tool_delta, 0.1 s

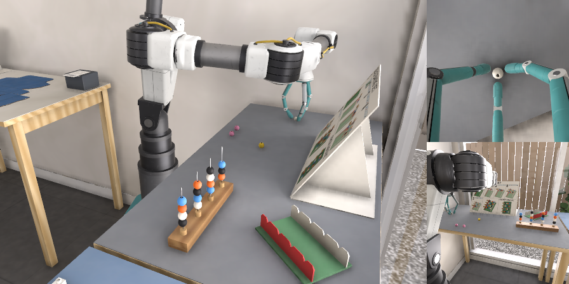R 323 465 1223, -1 100 1, -10 -1 100, 27, tips 0 -20 199, 17 10 199, -18 10 199. Base. Camera 1283, 0 43 91, 100 0 0

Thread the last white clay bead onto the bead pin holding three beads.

R500500504500500500499t500501500i499499500m500500500 B500500500
